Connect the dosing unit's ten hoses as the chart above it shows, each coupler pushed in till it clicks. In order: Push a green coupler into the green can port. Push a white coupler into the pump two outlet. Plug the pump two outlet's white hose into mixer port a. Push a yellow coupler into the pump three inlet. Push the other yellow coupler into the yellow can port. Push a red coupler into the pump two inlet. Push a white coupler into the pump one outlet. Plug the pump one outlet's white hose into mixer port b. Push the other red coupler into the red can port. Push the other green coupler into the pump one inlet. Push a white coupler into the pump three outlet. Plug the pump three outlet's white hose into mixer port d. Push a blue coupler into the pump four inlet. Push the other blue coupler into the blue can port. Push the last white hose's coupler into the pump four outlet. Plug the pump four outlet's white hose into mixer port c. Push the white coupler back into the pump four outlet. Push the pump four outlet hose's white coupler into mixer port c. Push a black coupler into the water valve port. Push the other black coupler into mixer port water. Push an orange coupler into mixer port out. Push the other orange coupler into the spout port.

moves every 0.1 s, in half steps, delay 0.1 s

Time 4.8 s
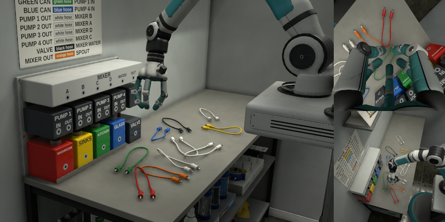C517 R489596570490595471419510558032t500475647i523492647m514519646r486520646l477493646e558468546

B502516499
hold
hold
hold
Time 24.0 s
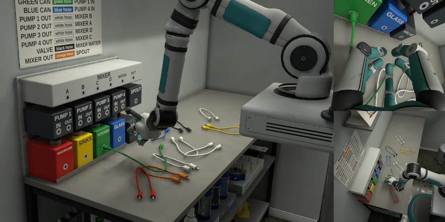C517 R484631602470552580594503533024t500479645i519494644m512516644r488516644l480494644e524501543

R609468521478566490500t500495502i506498503m504505503r496505503l495498503
R603470521475566497500i510497505
R599470521473566503500
R597472520471564509500
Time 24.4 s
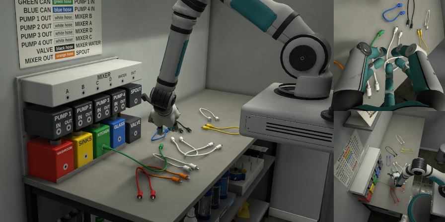C517 R508624606510566574599500486029t500477646i521493645m513517646r487518645l479493645e532489542

R592472521473562516500t500499501
R589474520473562520500
R587474519475562523500m500501500
R584474520478560526500
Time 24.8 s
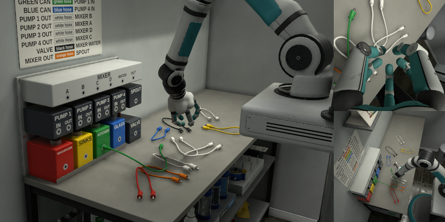C517 R527619610530582549582505443032t500475647i523492646m514519646r486519646l477493646e545479548

R579476518482556527500
R571478515484552526500
R559482513488542521500
R543488509492532516500
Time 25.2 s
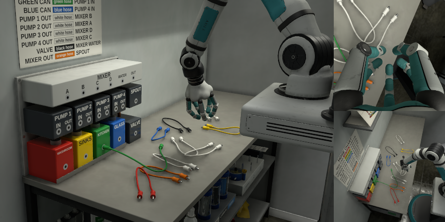C517 R544614613527593526550509414033t500475647i523492646m514520646r486519646l477493646e560472552

R526492505497520509500
R512496502499508504500
hold
hold
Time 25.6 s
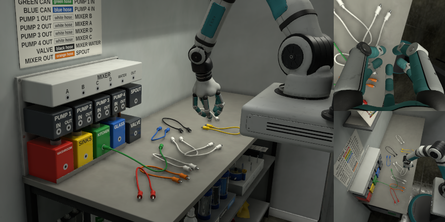C517 R548614614524595520539509408033t500475647i523492646m514520646r486519646l477493646e566470554

R501498498
hold
hold
R501498496
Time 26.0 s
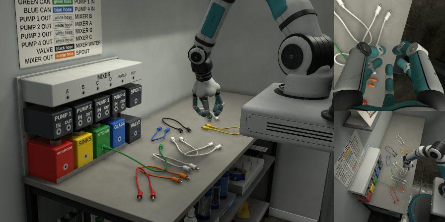C517 R548614613524595520539509408033t500475647i523492646m514520646r486519646l477493646e566470554

hold
hold
hold
B500496500
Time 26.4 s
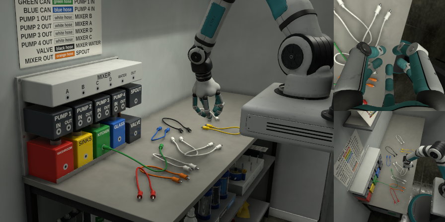C517 R548613613524595520539509408033t500475647i523492646m514520646r486519646l477493646e566470553

B500484499
B500469498
B501457497
B501451496
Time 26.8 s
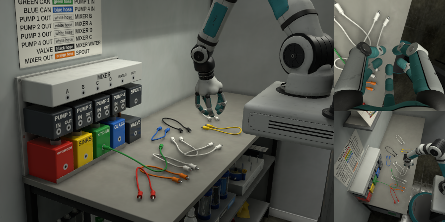C517 R553613621524595520539510408033t500475647i523492646m514520646r486519646l477493646e569470560

B501452496
B501461497
B500475498
B500490499
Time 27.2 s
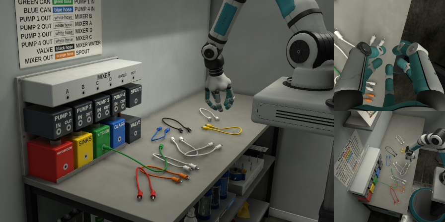C517 R563614640524595519538509408033t500475647i523492646m514520646r486519646l477493646e579470578

hold
hold
hold
hold
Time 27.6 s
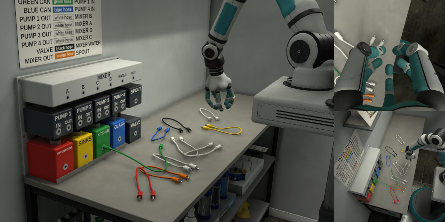C517 R563613639524595520538509408033t500475647i523492646m514520646r486519646l477493646e580469580

hold
hold
hold
R501502498
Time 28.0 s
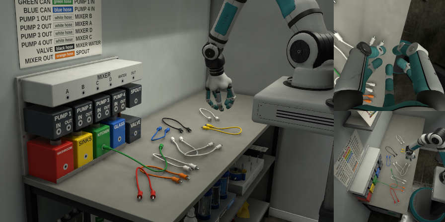C517 R564613640524595520537509408033t500475647i523492646m514520646r486519646l477493646e580470580

R501522498
R501548498501498498500
R499576497
R498598495501498498500
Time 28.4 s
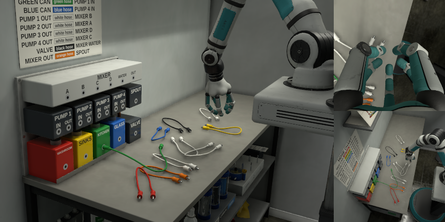C517 R563621640525595520538509408033t500475647i523492646m514520646r486519646l477493646e578473583

R498604495
R499596496501498503500
R500574494
R502550494501500503500
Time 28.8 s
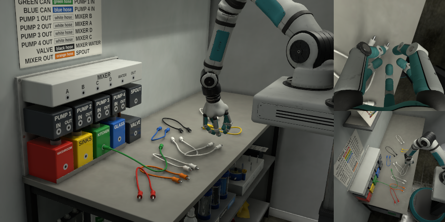C517 R563643639525595520539509408033t500475647i523492646m514520646r486519646l477493646e569488594

R501524498
R501506498
hold
hold
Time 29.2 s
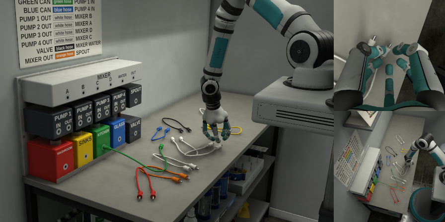C517 R562648639525595520539510408033t500475647i523492646m514520646r486519646l477493646e567493597

R501516503499502502500
R500536506499504502500
R498542506
R499538502
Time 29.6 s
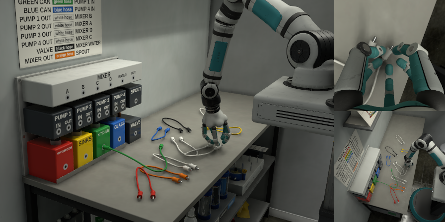C517 R562653640524595520537509408033t500475647i523492646m514520646r486519646l477493646e566497599

R500532500
R501528498
R501516498
Rt500504500m498498500r500499502l500500502
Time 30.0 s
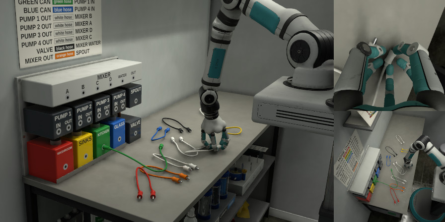C517 R561659640524595520537510408031t500475647i525492647m514520646r488518645l480493645e565503601

R504510499500502500500t500505500i499500500m498496500r500498502l501501502
Ri499500500m498496500
Rt500502498i495502498m498497498r499499500l499501500
Rt500507496i487505494m494492494r503493496l506503496
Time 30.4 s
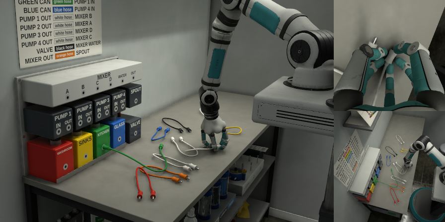C517 R561659640524595520537510408023t500480647i526491647m512516646r491516645l483493645e564503601

Rt500512493i479507489m490486490r508487491l514506491
Rt500515491i473509484m487483486r512482486l520507486
Rt500513492i471510483m488484487r513481485l521508486
R503506497503498497500t500513492i471510483l521508486
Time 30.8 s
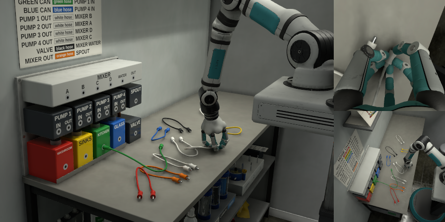C517 R562660640525595520537510407013t500486643i524491645m508511642r491513643l485494643e564503602

R501506496511500487500
R498504495516500478500
R496500492519500477500
R498500495515500482500t500511494i477508487m489486489r511483488l519507488
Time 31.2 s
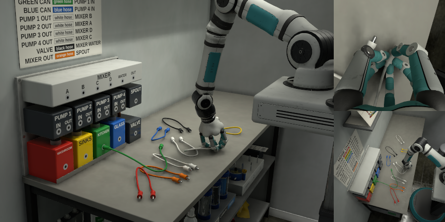C517 R561660640535589529538514409012t500487642i520493644m508511642r492513643l485494643e559506599

R501498498508500490500t500512493i476509485m489485488r512482487l519507487
R503486499i475509484m488484487r512481486l520508486
R503466499
R503452499t500513492i474509484l521508486
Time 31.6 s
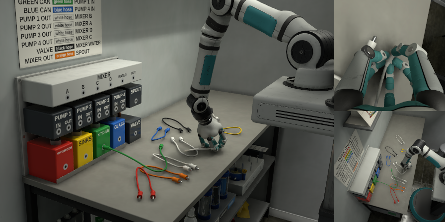C517 R561658639541585533539517410012t500487643i520493645m508510642r492513643l486494643e555508597

R503454499
R503468499
hold
hold
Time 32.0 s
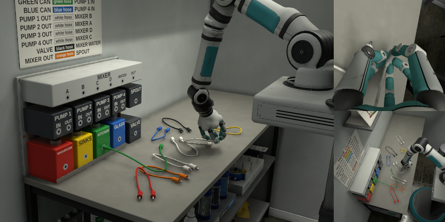C517 R561649639541585533539517410012t500487643i520493646m508510643r492513643l486494643e557500594

hold
hold
hold
hold
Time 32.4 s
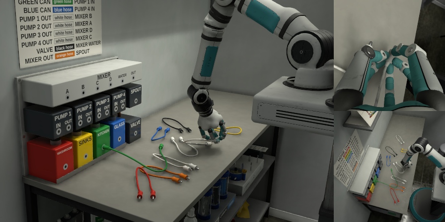C517 R561650639541585533539517410012t500487643i520493646m508510643r492513643l486494643e557500594

hold
hold
hold
hold
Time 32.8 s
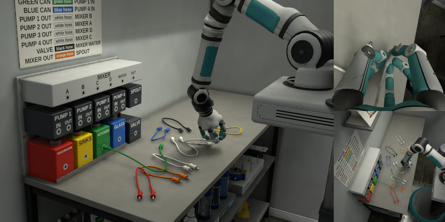C517 R561650639541585533539516410012t500487643i520493646m508510643r492513643l486494643e557500594

hold
hold
hold
hold
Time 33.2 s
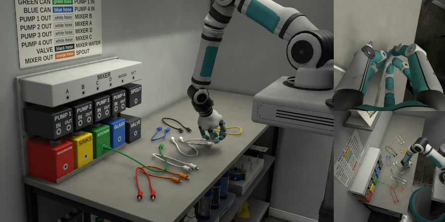C517 R561650639541585533539516410012t500487643i520493646m508510643r492513643l486494643e557500594

hold
hold
hold
hold
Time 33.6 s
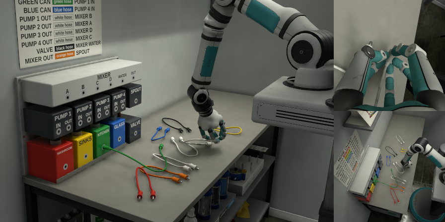C517 R561650639541585533539517410012t500487643i520493646m508510643r492513643l486494643e557500594

hold
hold
hold
hold
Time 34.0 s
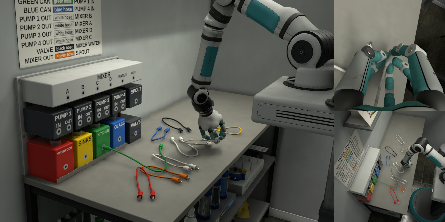C517 R561650639541585533539517410012t500487643i520493646m508510643r492513643l486494643e557500594

hold
hold
hold
hold
